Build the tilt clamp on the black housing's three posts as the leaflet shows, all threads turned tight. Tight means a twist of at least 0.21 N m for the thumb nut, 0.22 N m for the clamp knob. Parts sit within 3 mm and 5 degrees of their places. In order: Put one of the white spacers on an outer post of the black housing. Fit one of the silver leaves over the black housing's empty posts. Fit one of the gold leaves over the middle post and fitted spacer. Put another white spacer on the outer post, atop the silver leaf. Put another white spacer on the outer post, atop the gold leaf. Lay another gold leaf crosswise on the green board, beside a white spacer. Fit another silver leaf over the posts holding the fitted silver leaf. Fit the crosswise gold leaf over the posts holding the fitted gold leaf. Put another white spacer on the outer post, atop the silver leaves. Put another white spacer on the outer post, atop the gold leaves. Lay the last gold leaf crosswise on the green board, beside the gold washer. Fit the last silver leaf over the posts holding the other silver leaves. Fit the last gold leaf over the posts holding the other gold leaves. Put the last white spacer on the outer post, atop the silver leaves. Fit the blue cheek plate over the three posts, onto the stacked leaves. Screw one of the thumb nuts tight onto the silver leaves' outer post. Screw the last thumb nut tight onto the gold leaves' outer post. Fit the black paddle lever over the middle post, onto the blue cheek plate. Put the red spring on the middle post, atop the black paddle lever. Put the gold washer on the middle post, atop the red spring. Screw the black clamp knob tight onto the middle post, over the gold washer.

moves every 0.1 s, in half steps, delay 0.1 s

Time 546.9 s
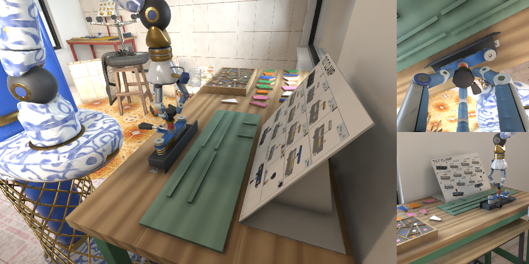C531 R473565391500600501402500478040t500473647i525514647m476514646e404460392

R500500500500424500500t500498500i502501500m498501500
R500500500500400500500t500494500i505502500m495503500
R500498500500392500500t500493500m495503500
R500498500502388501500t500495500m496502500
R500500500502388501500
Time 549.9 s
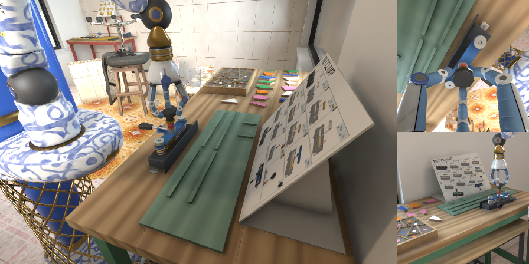C531 R473565392499600500405499530044t500471647i526515646m473515647e404461382

Rt500505500i501500500m504498500
Rt500499500i501500500m504498500
R500500500500504500500t500501499i498498499m501499499
R498500499501524498500t500509497i487492496m510494496
R500500500501548498500t500517493i478487490m519489490
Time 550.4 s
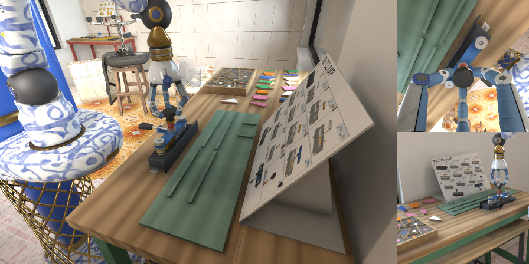C531 R473565392500600500405499531040t500472647i525515647m476514647e405461382

R500500500500578500500t500523490i472485485m526485485
R500500500500602500500t500519491i476487487m522487488
R500498500500610500500t500521490i473485485m524485486
R500498500500610500500t500524489i470484483m527483484
R500498500500614500500t500526487i468482480m530481481
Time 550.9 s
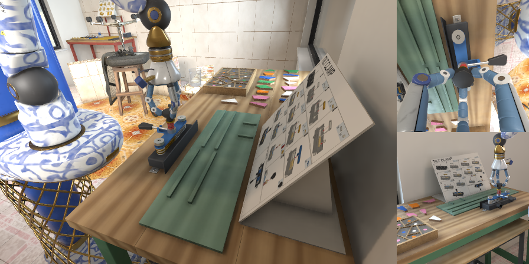C531 R473566391500600500469500595036t500474646i523513646m478513646e404460385

R499498502500614500500
R499498502500612500500
R499498502500614500500
R499498502500612500500
R499498502500612500500
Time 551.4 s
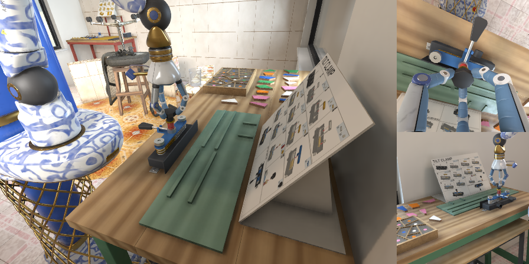C531 R473566391500600501560500580036t500474646i523513646m478513646e404460386

R499498502500614500500
R499498502498612499500
R499498502498614499500
R499498502500612500500
R500498500500598500500
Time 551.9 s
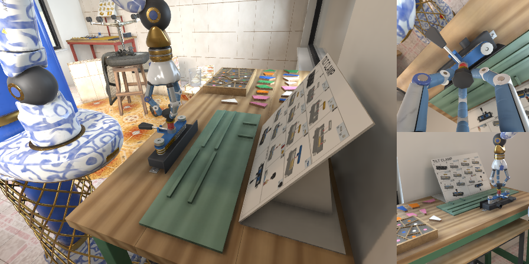C531 R473566391500600500597500477036t500474646i522514646m477513646e404460389

R500498500500586500500
R499498502500568500500
R499498502500554500500
R499498502500540500500t500523489i472483483m528483483
R500498500500532500500t500524488i471482482m529482482
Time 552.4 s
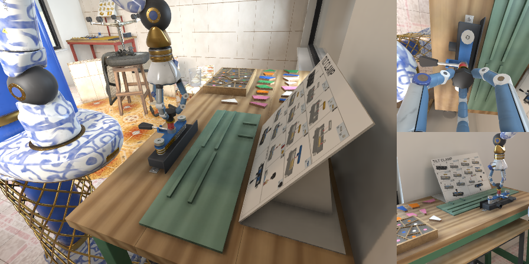C531 R473566391500600500569500428036t500474646i522514646m477513646e404460389

R500498500500526500500t500526487i469481480m530481480
R501498503500524500500t500524489i472483483m527482483
R501498503500526500500t500518492i478487488m521486488
R500498500500526500500t500520491i476486487m523485487
R500498500500524500500t500522490i473484484m526483484
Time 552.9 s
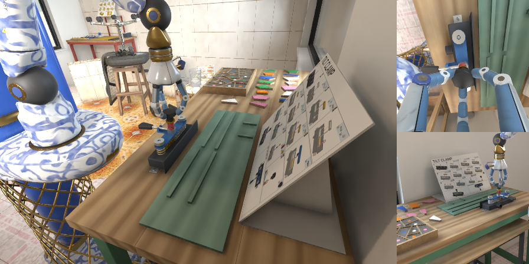C531 R473566391500600500549500413036t500474646i522514646m477513646e404460390

R500498500500526500500t500525488i471482481m529482481
R499498502500526500500t500519491i477486487m523485487
R499498502500526500500t500518492i478486488m522486488
R500498500500524500500t500520492i476485487m523485487
R500498500500524500500t500522490i473484484m526483484
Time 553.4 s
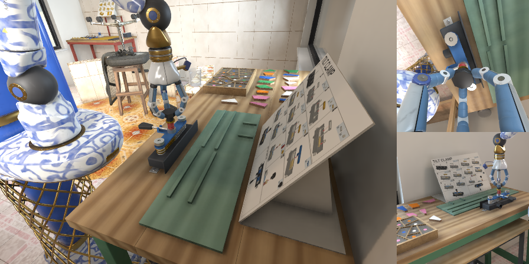C531 R473566391500600500525500403036t500474646i523513646m477513646e404460390

R501498503500518500500t500525488i470483482m529481482
R501498503500512500500t500526487i469482480m530480480
R500498500500510500500
R500498500500508500500
R500498500500508500500
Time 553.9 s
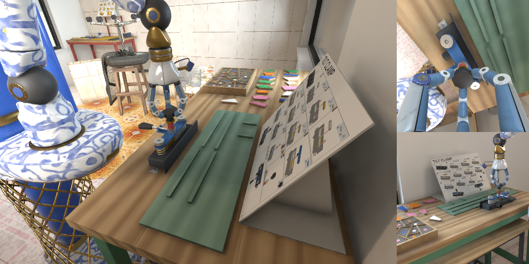C531 R473566391500600500513500401036t500474646i523514646m478513646e404460390

R500498500500508500500
R501498503500510500500
R501498503500510500500
R500498500500508500500
R500498500500508500500
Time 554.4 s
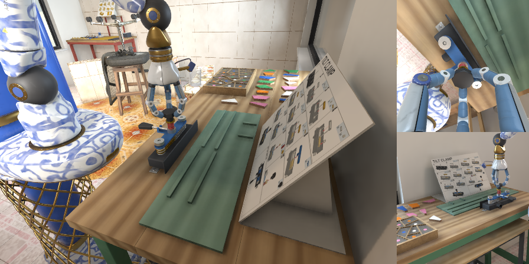C531 R473566391500600500505500400036t500474646i523514646m478513646e404460390

R500500500500500500500
hold
hold
hold
hold
R500500500500510500500t500523489i473483483m526482483
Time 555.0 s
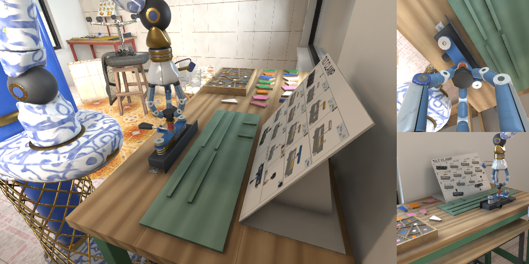C531 R473566391500600500505500400036t500474646i522514646m477513646e404460390

R500500500500520500500t500518492i478486488m521485488
R500500500500526500500t500521491i475485486m524483486
R500500500500526500500t500523489i471483483m527481483
R500500500500526500500t500526487i469482480m529480480
R500500500500526500500
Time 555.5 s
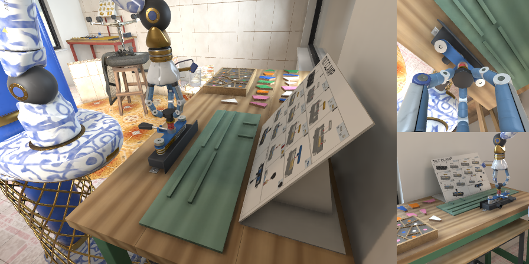C531 R473566391500600501486501401036t500474646i523513646m478513646e404460391

R500500500500526500500
R500500500500526500500
R500500500500526500500
R502500501500526500500
R502500501500520500500
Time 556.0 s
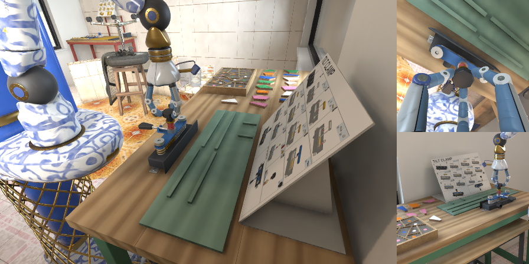C531 R473566391500600501463501407036t500474646i523513646m478514646e404460391

R500498500500512500500i468483480m528478481
R500498500500510500500
R502500501500510500500
R502500501500510500500
R502498501499510502500
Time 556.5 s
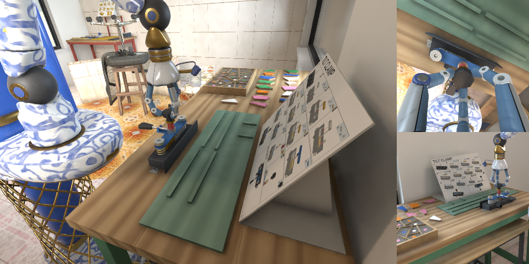C531 R473566391500600501453501412036t500474646i524512646m479514646e404460391

R502500501499510502500i467484480m527477481
R500500500500508500500
R500498500500510500500
R500500500500510500500
R500500500500510500500
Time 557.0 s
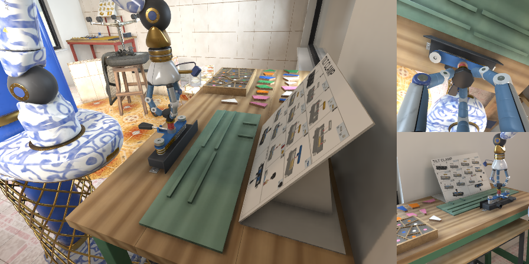C531 R473566391500600500446500416036t500474646i523513646m478514646e404460391

R500498500500510500500
R502500501500510500500
R502500501500510500500
R500498500500510500500i466485480m526476481
R500500500500512500500
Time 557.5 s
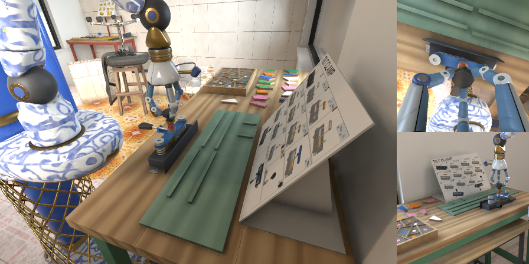C531 R473566391500600500440500420036t500474646i524513646m479514646e404460391

R502500501500512500500
R500500500500496500500
hold
hold
hold
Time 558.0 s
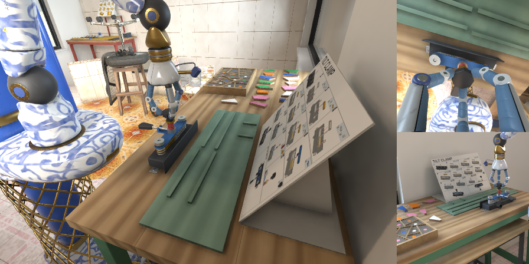C531 R473566391500600500440501420036t500474646i523513646m478513646e404460391

hold
R500500500500508500500
R500500500500516500500
R500500500500518500500
R500500500500516500500
R500500500500498500500
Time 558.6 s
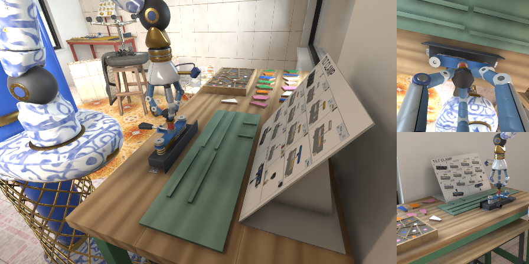C531 R473566391501600500433501426036t500474646i523513646m478513646e404460391

hold
hold
hold
hold
R500500500500506500500
R500500500500512500500
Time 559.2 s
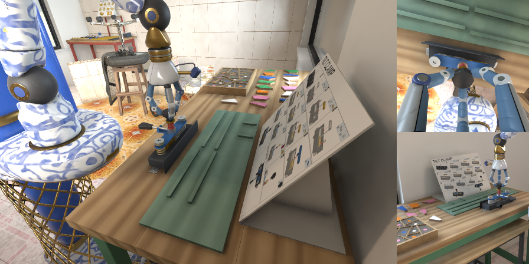C531 R473566391501600500435501424036t500474646i523513646m478513646e404460391

R500500500500514500500
R500500500500514500500t501526487i467485480m526476481
R500500500500500500500
hold
hold
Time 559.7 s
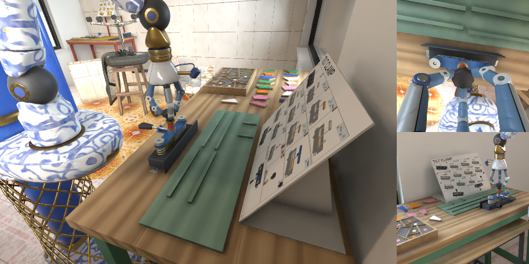C531 R473566391501600500432501427036t500474646i523513646m478513646e404460391

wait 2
Rt501524489i470486483m526480483
Rt500511496i485494494m512490494
Rt500499500i500500501m500500501
Rt500499500i501500500m499500500
Rt500498500i501501500m498500500
Ri501501499m498500499
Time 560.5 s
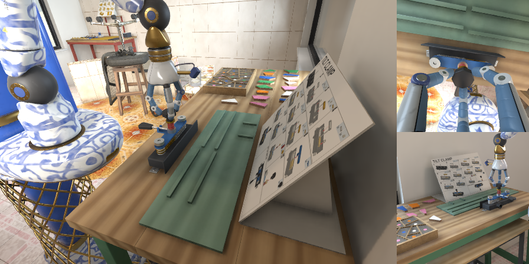C531 R473566391501600500431501427040t500472646i525514647m477514646e404460391

Rt500497500i502502500m497501500
Rt500493500i506504500m493503500
hold
Ri504503500
Rt500499500i501501500m498501500
R500490500t500495500i505503500m495503500
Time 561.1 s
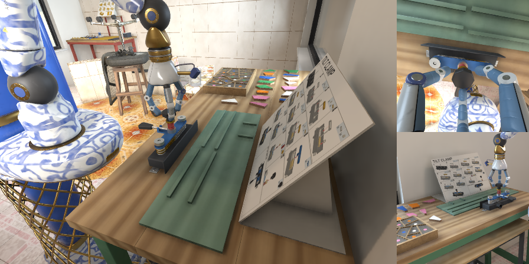C531 R473566391501600500431501428054t500465646i531518647m470517646e404460391

R500478500t500489500i509505500m490506500
R494462500t500484500i514508500m486508500
R487446500t500487500m488507500
R468434501
R445426503
